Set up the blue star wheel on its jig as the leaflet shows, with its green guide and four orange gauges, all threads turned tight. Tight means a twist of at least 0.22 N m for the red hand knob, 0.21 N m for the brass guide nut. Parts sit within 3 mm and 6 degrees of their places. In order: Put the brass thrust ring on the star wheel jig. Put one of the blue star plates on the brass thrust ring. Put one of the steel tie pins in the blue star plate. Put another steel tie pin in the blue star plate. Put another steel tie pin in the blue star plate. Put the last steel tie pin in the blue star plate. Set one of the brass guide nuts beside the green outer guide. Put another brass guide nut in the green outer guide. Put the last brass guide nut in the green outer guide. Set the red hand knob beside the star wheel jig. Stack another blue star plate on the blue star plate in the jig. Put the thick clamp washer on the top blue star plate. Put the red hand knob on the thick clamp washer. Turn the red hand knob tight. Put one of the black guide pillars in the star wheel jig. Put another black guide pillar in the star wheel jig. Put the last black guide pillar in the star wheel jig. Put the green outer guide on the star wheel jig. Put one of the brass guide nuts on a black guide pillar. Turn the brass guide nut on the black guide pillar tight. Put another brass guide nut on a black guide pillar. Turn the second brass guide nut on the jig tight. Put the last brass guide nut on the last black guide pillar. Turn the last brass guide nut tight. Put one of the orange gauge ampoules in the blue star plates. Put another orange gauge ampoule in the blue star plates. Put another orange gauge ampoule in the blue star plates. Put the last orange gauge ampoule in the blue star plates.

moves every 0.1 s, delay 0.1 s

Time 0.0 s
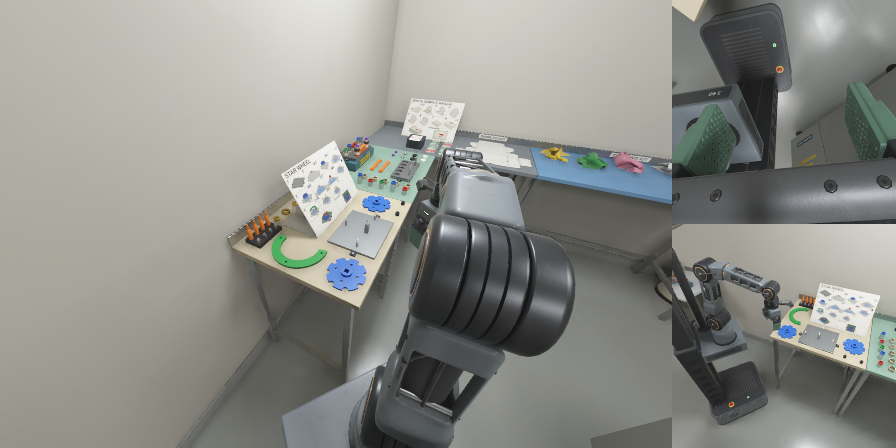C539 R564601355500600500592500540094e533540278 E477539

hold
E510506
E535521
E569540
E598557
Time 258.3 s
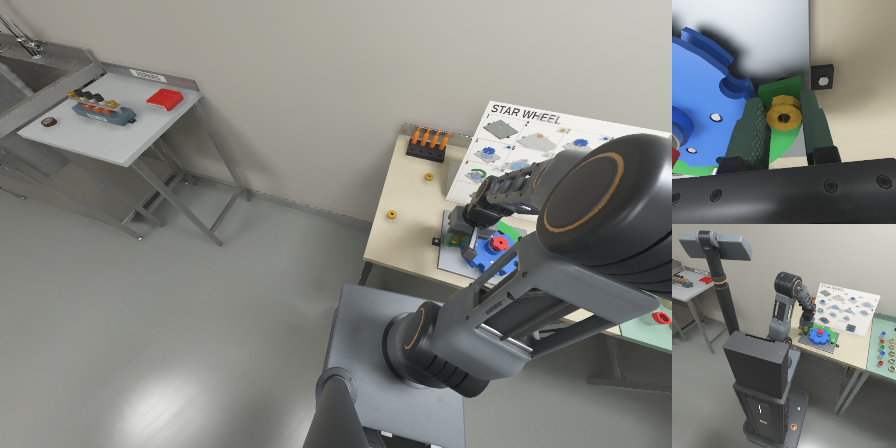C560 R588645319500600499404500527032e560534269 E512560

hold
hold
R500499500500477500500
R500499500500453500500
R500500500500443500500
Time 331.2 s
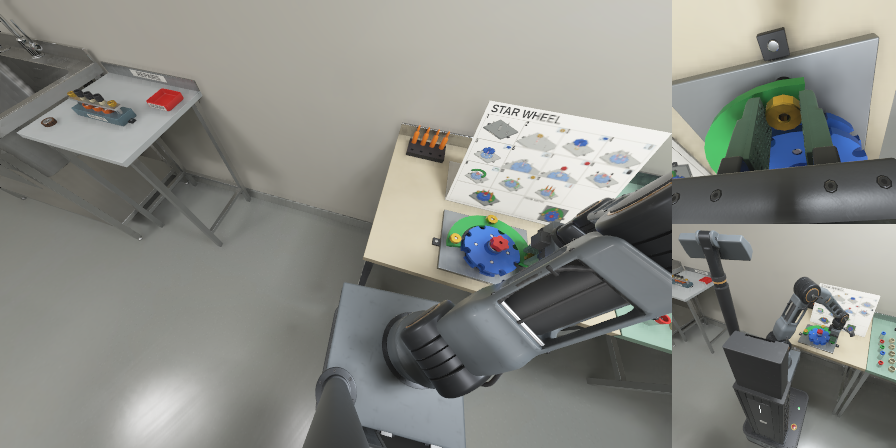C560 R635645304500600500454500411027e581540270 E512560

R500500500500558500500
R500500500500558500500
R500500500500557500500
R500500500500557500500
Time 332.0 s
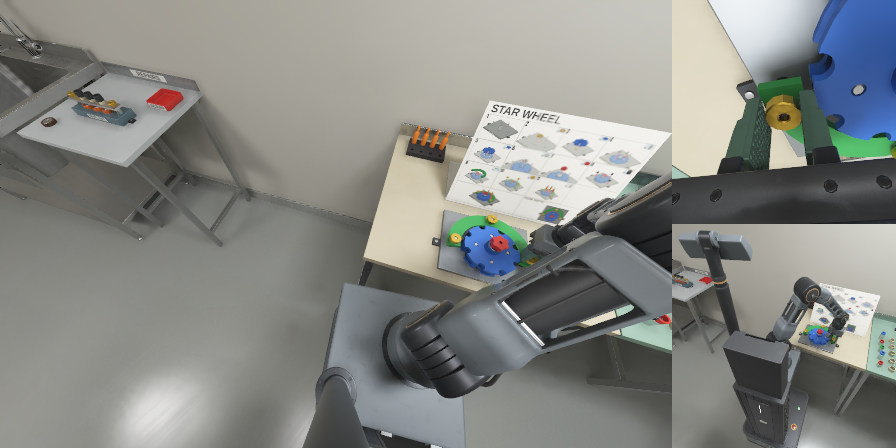C560 R635645304500600500417500556027e581540270 E512560

R500500500500514500500
hold
hold
hold
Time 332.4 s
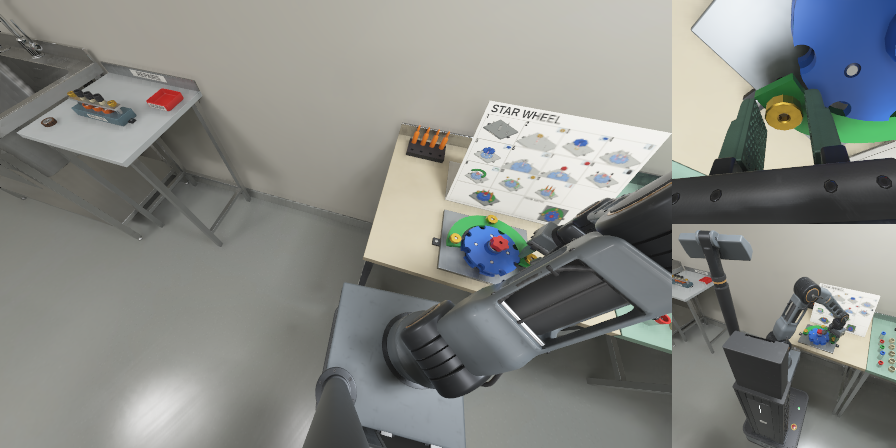C560 R635645304500600500431500572037e581540270 E512560

hold
hold
R500500500500476500500
R500499500500453500500
R500499500500443500500
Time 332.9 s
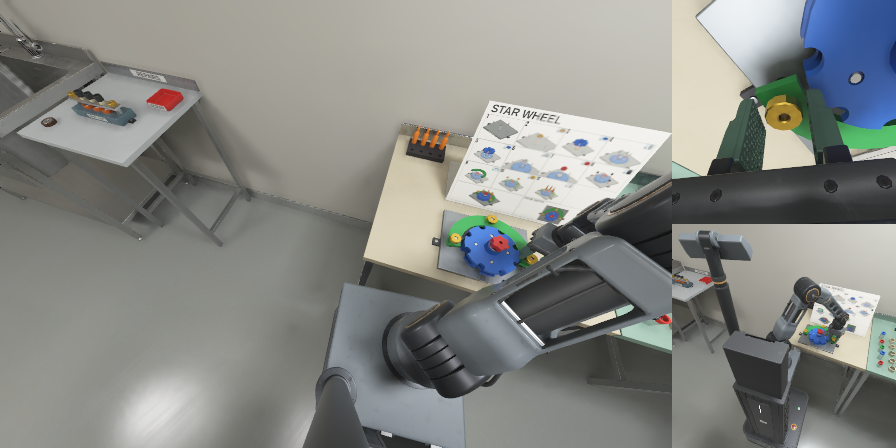C560 R635645304500600500411500546037e581540270 E512560

R500500500500442500500
R500500500500442500500
R500500500500442500500
R500500500500442500500
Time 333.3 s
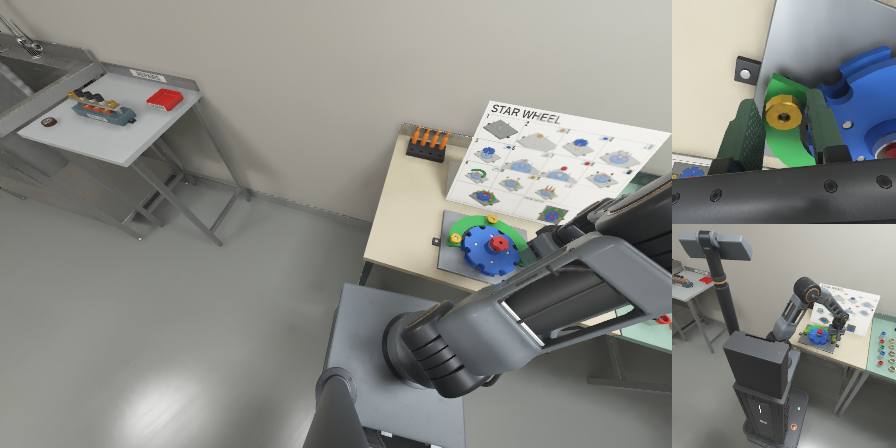C560 R635645304500600500407500463037e581540270 E512560

R500500500500443500500
R500500500500442500500
R500499500500442500500
R500499500500442500500
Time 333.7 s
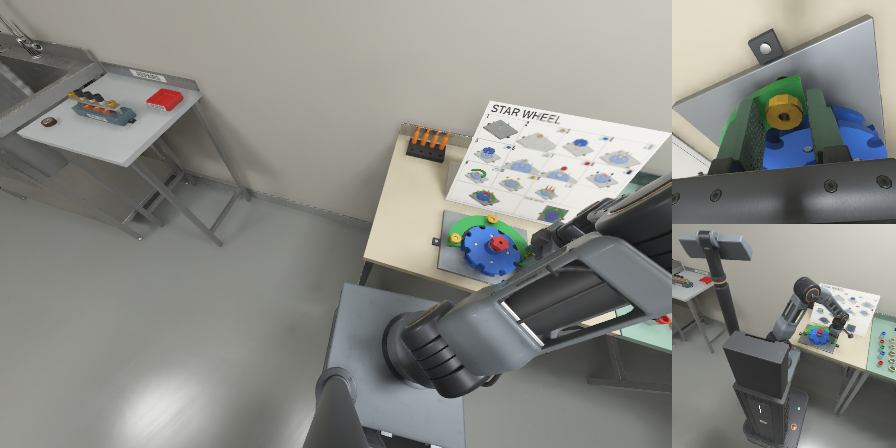C560 R635645304500600500465500406037e581540270 E512560

R500500500500442500500
R500500500500442500500
R500500500500443500500
R500500500500443500500
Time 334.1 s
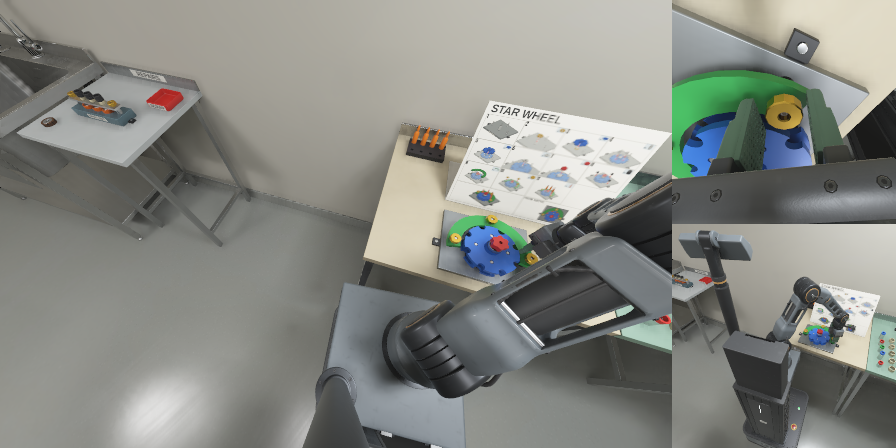C560 R635645304500600500547500412037e581540270 E512560

R500500500500442500500
R500500500499442500500
R500500500499443500500
R500500500500443500500
